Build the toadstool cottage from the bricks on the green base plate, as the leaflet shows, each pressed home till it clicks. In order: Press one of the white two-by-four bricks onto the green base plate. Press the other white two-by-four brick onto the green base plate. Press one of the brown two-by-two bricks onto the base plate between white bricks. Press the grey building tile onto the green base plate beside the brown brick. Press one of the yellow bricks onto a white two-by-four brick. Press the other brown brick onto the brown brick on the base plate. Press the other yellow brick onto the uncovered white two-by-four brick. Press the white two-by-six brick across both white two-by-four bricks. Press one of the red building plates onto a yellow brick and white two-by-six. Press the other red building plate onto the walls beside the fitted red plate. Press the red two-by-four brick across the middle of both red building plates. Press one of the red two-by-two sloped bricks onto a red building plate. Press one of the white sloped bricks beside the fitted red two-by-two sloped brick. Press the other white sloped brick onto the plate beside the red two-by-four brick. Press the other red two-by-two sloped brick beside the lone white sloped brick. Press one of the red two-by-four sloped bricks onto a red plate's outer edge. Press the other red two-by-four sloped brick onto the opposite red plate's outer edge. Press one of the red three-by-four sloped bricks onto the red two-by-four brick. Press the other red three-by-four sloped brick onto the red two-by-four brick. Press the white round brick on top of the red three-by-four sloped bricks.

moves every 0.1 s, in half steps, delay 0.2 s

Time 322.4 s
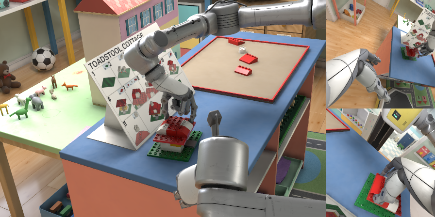C528 R498659535501600499593499462042t512509634i517586635m507549568r489546560e541602595 L512633423549557566584450480104t509510633i525388635m506387635r489387631e591607365

Rt499494500i500508500m500499503r500499503
Rt499494500i500511500m500499506r500499506
Rt500497500i500507500m500500506r500499507
R503496501t500501500m500500507r500499506
R503474501m500500506r500499505
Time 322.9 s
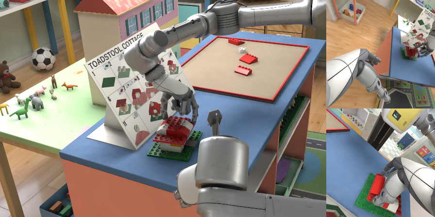C528 R498659535501600499593499462053t511503634i517596635m507547572r489545564e541602596 L512633423549557566584450480104t509510633i525388635m506387635r489387631e592607364

R504450507m500499505r500499504
R520448529e505470520
R538460557500502500500e520472554
R555478587500506500500
R566488607500510500500
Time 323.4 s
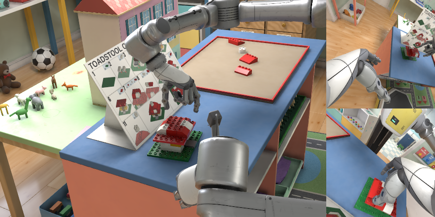C528 R500650539500600499593500462051t511505634i517597635m507547580r489544571e542597599 L512633423549557566584450480104t509510633i525388635m506387635r489387631e592607364

R573496617499512498500
R573500617499514498500e573486602
R573502617499516498500e580482593
R573502617499516498500e586476585
R573504617501516497500
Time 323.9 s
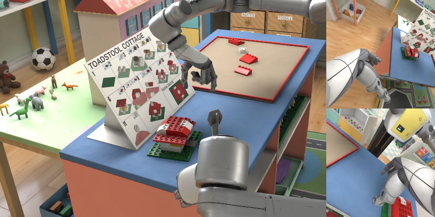C528 R517647565499600499588500453051t511505634i517597635m507547580r489544571e558593627 L512633423549557566584450480104t509510633i525388635m506387635r489387631e592607364

R573504617501518497500
R571504617499518498500
R574502619499518498500
R573502617501518497500
R573502615502518499500
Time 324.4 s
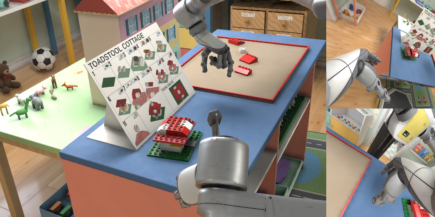C528 R535648595499600499580500440051t511505634i517597635m507547580r489544571e585585648 L512633423549557566584450480104t509510633i525388635m506387635r489387631e592607364

R571504615502516499500
R573506615502516499500
R573512615501514497500
R569520612499514498500
R560532596500512500500
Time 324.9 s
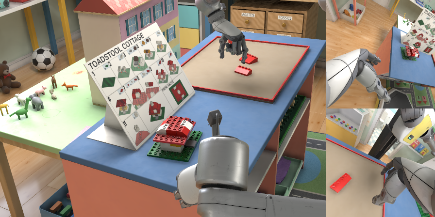C528 R553648624499600500570500429051t511505634i517597635m507547580r489544571e612573656 L512633423549557566584450480104t509510633i525388635m506387635r489387631e592607364

R549542576502510499500
R532546550502506499500
R518546528502504499500
R508536512
R504524505
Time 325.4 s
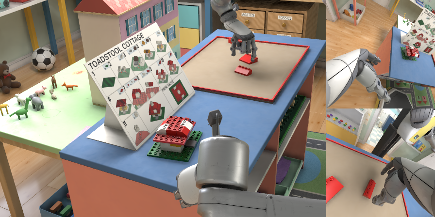C528 R565657644499600500563500423051t511505634i517597635m507547580r489544571e622566656 L512633423549557566584450480104t509510633i525388635m506387635r489387631e591607365

R501514502
R501508502500500500500
R503504501
hold
hold
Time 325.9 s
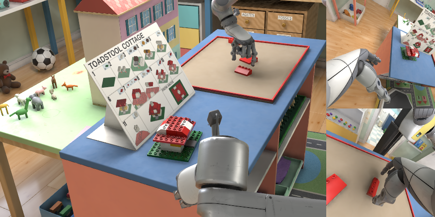C528 R566661645500600500563500422051t511505634i517597635m507547580r489544571e621568657 L512633423549557566584450480104t509510633i525388635m506387635r489387631e591607365

hold
hold
hold
R501504502
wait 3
R502518499
R502532499t501502500i500497500
R503538501t501505500i500494500
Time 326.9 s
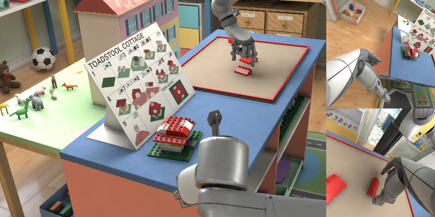C528 R566661645500600500563500422051t511505634i517597635m507547580r489544571e621568657 L512633423549557566584450480104t509510633i525388635m506387635r489387631e591607365

R501534502t501506500i500494500
R501524502t501505500i500494500
R503514501t501505500i500494500
R503508501t501504500i500495500
R503506501t500504500i500495500
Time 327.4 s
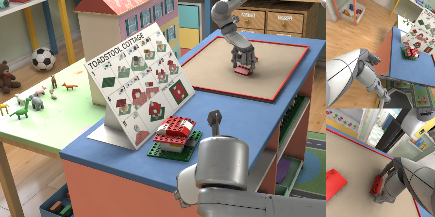C528 R566669645500600500563500422041t512511634i517589635m507547580r489544571e619572657 L512633423549557566584450480104t509510633i525388635m506387635r489387631e591607365

R501508502t501517499i501484498m500500497r500500498
Rt502529496i503473495r500500497
Rt502532494i503469493m500500496r500500497
Rt502533494i503468493m500500497r500500497
R503506503t502532494m500500497r500500497
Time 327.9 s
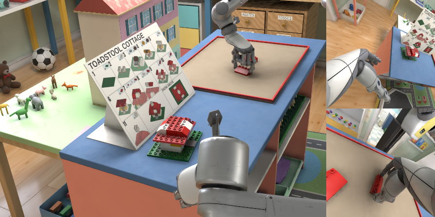C528 R566669644500600500563500422038t512513634i517586635m507547577r489544569e619572657 L512633423549557566584450480104t509510633i525388635m506387635r489387631e591607365

Rt502532494m500500497r500500497
R503504503t502532494m500500497r500500497
R503488501t502532494m500500497r500501497
R500468500t502532494m500500497r500501497
R495442491t502533493m500500497r500501497
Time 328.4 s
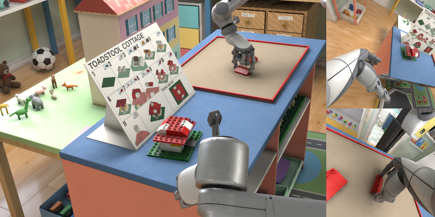C528 R566669645500600500563500422038t512513634i517586635m507547572r489544564e619572657 L512633423549557566584450480104t509510633i525388635m506387635r489387631e591607365

R488426477500496500500t502533493m500501497r500501498
R469424447500494500500t502533493
R453436419497492499500t502532494m500501499r500501499
R441458400497490499500t502532494e445526500
R438478392500488500500t502532494
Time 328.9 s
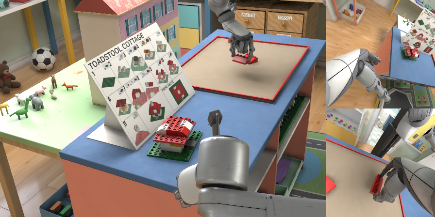C528 R561652637499600501565501424038t512513634i517586635m507548568r489546561e621567656 L512633423549557566584450480104t509510633i525388635m506387635r489387631e591607365

R435490389500488500500t502532494
R437498388498488501500t502532494
R434502387498488501500t502532494
R437502388498486501500t502532494
R437502388498486501500t502532494e387546454
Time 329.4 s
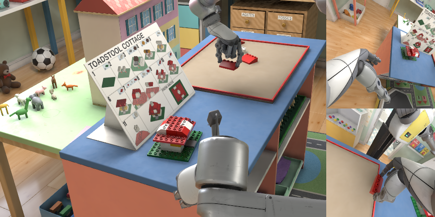C528 R545647608500600501573500432038t512513634i517586635m507548568r489546560e604576655 L512633423549557566584450480104t509510633i525388635m506387635r489387631e591607365

R437502388498486501500t502532494
R434502387499488503500t502532494
R437502388499488503500t502532494
R437502388499486503500t502532494
R437502388498486501500t502532494e395524402
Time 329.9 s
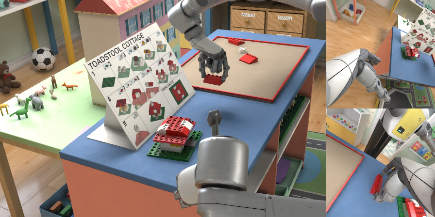C528 R527647578500600501581500441038t512513634i517586635m507548568r489546560e577588643 L512633423549557566584450480104t509510633i525388635m506387635r489387631e591607364

R437502388498486501500t501532494
R437502388499488503500t501532494
R437504388499488503500t501532493
R436502391499488503500t501532493
R436502391499488503500t501532494e432504354
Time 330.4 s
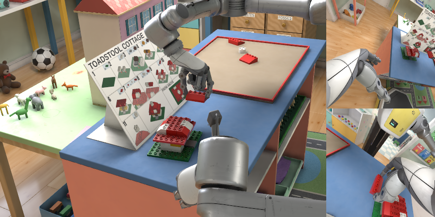C528 R510647548501600500587500451038t512513634i517586635m507548568r489546560e552594619 L512633423549557566584450480104t509510633i525388635m506387635r489387631e592607364

R438504392499490503500t501532494e442498347
R444506403499492503500t501532494e456498350
R453506419499492503500t501532493
R465510440t501532493
R476512460499496503500t501532494
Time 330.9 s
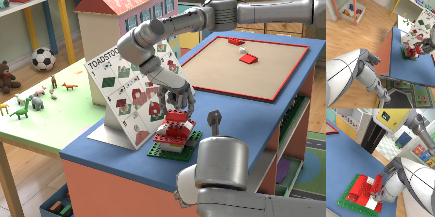C528 R494648520501600500592499460038t512513634i517586635m507548568r489546560e537595585 L512633423549557566584450480104t509510633i525388635m506387635r489387631e592607364

R487514481t501532494
R498516494t501532494
R503512501t501532493
R503506503t501532493
R503504503501500502500t501532493
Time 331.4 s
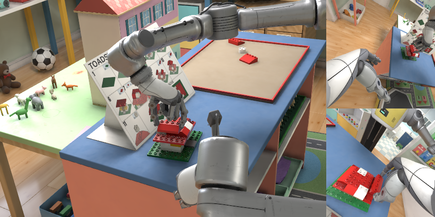C528 R489651512501600500593499462038t512513634i517586635m507548568r489546560e535596569 L512633423549557566584450480104t509510633i525388635m506387635r489387631e592607364

Rt501532494
Rt501532494
Rt501532494
Rt501532493
R503504503t501532493
R502510506503500501500t501532494
R504520505t501532494
R505524503t501532494
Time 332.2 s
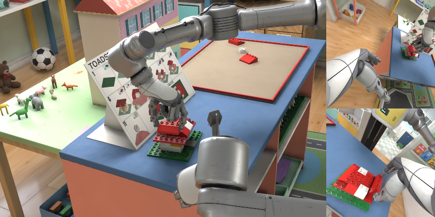C528 R489651512500600500593500462038t512513634i517586635m507548568r489546560e535597569 L512633423549557566584450480104t509510633i525388635m506387635r489387631e592607364

R506522504t501532493
R504514505t501532493
R504508505t501532493
Rt501532494
Rt501532494
